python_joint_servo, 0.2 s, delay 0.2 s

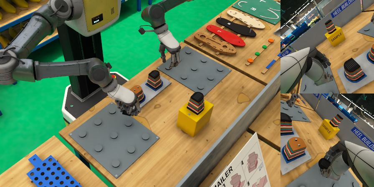R joints 51 82 -56 127 62 -53 41, 595 -300 871, 0 0 -100, 90 43 0, 32, tips 15 26 134, 26 75 135, 7 74 135, -11 46 60. L joints 89 43 -83 132 53 -90 110, 554 8 914, 0 0 -100, -100 -1 0, 32, tips 15 -28 135, 26 -76 137, 8 -76 136, -11 -45 65. Torso joints 600. Base. Camera 1171 -839 1837, -46 49 -74, 73 68 0
right.servo_j([0.891, 1.423, -0.982, 2.224, 1.075, -0.930, 0.715])
right.gripper.move(0.032)
right.move_thumb(0.015, 0.026, 0.134)
right.move_index(0.026, 0.075, 0.135)
right.move_middle(0.007, 0.074, 0.135)
right.move_ring(-0.011, 0.046, 0.060)
left.servo_j([1.557, 0.757, -1.457, 2.296, 0.929, -1.575, 1.918])
left.gripper.move(0.032)
left.move_thumb(0.015, -0.028, 0.135)
left.move_index(0.026, -0.076, 0.137)
left.move_middle(0.008, -0.076, 0.136)
left.move_ring(-0.011, -0.045, 0.065)
torso.move(0.600)
base.move(0.000, 0.000, 0.000)

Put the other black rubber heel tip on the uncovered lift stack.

right.servo_j([0.908, 1.369, -0.968, 2.384, 0.872, -1.231, 1.198])
right.gripper.move(0.017)
right.move_thumb(0.015, 0.044, 0.130)
right.move_index(0.024, 0.064, 0.133)
right.move_middle(0.007, 0.066, 0.132)
right.move_ring(-0.011, 0.046, 0.061)
left.servo_j([1.457, 1.029, -1.466, 2.373, 0.856, -1.440, 1.766])
left.gripper.move(0.069)
left.move_thumb(0.012, -0.008, 0.134)
left.move_index(0.025, -0.093, 0.136)
left.move_middle(0.007, -0.094, 0.135)
left.move_ring(-0.011, -0.043, 0.071)
torso.move(0.604)
